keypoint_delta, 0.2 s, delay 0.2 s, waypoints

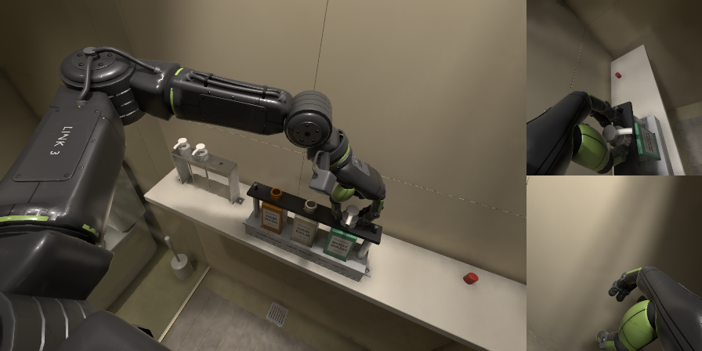R 324 -154 224, 7 96 26, 25 -26 93, 52, tips 15 13 124, 24 81 126, 6 80 125, -10 40 66, -21 39 59. L 169 372 276, 0 100 0, -99 0 12, 23, tips 16 -27 124, 25 -65 125, 6 -64 125, -10 -43 56, -22 -42 51. Base. Head 25 44. Camera 537, 0 69 72, 100 0 0

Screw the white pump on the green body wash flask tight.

R500500501500501495503500503t500500500m500500500r500500499l499500500 L501501503516501505482501493t499479494i498511497m500507497r500501500l500500500 B500500500 E499500
